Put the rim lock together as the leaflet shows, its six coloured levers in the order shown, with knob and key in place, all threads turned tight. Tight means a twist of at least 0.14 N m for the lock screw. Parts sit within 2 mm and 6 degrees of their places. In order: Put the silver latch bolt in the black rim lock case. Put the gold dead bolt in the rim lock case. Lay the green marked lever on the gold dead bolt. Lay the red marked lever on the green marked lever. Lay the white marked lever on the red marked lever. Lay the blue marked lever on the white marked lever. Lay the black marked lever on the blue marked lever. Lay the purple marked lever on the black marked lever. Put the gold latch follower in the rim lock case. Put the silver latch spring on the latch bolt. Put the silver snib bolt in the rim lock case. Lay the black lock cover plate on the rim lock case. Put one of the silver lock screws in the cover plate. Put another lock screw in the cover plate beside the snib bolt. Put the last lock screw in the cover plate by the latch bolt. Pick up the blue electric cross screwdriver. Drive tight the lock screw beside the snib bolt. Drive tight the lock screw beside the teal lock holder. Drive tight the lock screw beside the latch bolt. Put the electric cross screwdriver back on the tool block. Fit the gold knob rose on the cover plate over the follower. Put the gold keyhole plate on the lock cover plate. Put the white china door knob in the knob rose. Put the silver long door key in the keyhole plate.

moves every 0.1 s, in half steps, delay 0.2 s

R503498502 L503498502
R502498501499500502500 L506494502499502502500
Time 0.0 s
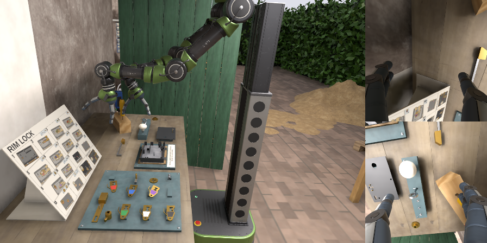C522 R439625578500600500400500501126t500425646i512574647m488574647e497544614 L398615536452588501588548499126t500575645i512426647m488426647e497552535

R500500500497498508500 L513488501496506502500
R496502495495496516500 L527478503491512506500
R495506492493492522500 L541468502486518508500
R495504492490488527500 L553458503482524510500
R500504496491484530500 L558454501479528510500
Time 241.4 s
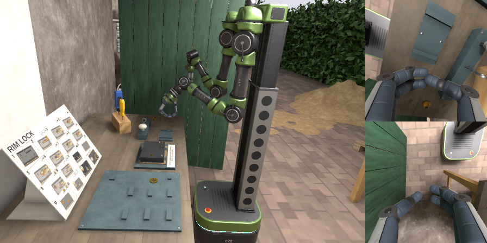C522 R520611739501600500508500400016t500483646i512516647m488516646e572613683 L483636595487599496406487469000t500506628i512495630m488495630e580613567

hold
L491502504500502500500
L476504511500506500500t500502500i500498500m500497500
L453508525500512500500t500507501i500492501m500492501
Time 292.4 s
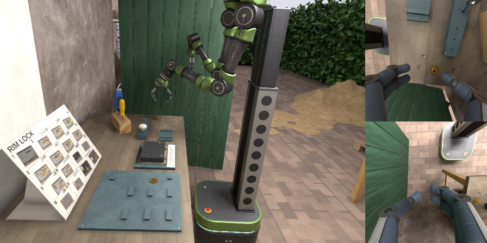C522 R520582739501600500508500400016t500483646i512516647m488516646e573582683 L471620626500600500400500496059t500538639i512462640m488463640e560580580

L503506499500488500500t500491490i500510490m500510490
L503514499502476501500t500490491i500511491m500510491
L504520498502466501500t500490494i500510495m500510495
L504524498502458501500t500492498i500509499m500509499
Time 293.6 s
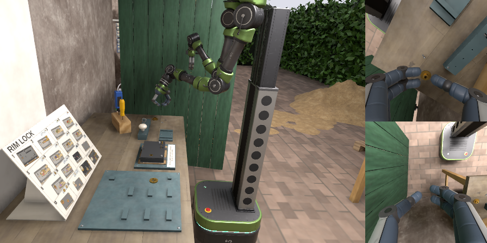C522 R520581740501600500508500400016t500483646i512516647m488516646e572582683 L471631626499600501421500439011t500514626i512485629m488486629e556578585

L501528498501452498500
L504528498501452498500t500504503
L503528499500452500500
L504528498500452500500
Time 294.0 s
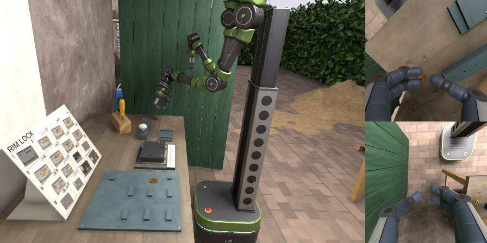C522 R520581740501600500508500400016t500483646i512516647m488516646e573582683 L471636626500600502442501419014t500516629i512485630m488484630e552576588

L503526499502452501500
L501528498503452499500
L501528498501452498500
L501528498501452498500
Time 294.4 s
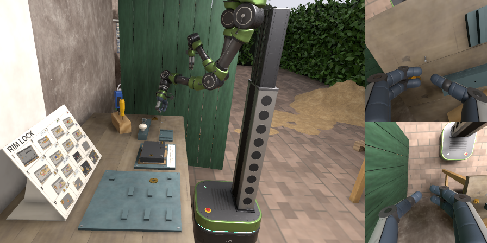C522 R520581740501600500508500400016t500483646i512516647m488516646e573582683 L472641626499600502467502406015t500517630i512485630m488484631e547574591

L503526499501452498500
L504528498501452498500
L504528498501454498500
L504530498501456498500
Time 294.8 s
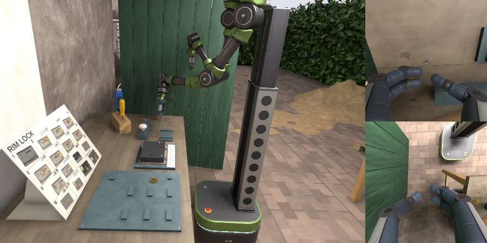C522 R519581740501600500508500400016t500483646i512516647m488516646e573582683 L472646627499600503495503400015t500517630i512485630m488484631e542570594

L501530498502460501500
L501528498502470501500
L502522497500482500500
L503514499
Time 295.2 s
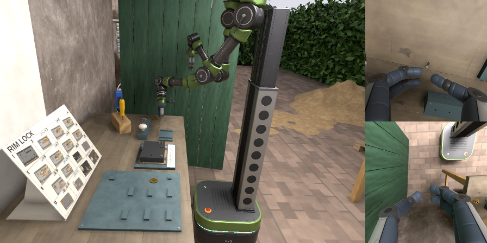C522 R520581740501600500508500400016t500483646i512516647m488516646e573582683 L472652626499600503519503402015t500517630i512485630m488484631e537567596

hold
hold
hold
L502498497
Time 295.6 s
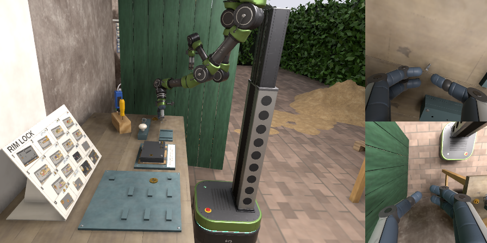C522 R520581740501600500508500400016t500483646i512516647m488516646e573582683 L472654627499600503523503403015t500517630i512485630m488484631e535566597

hold
L502498497
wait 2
L501470498
L501446498
L503446499
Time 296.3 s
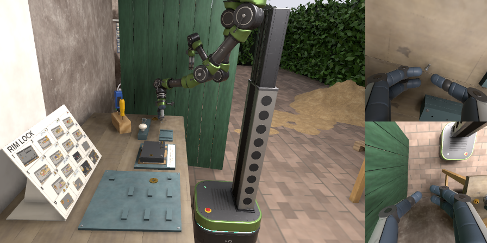C522 R519581740501600500508500400016t500483646i512516647m488516646e573582683 L472653626499600503523503403015t500517630i512485630m488484631e536566597

hold
hold
hold
hold
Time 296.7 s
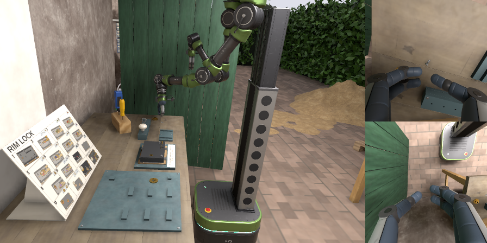C522 R520581739501600500508500400016t500483646i512516647m488516646e573582683 L472646626499600503523503403015t500517630i512485630m488484631e538568595

B504500500
B514501500
L499500497 B526501500
B533501501
B530501501
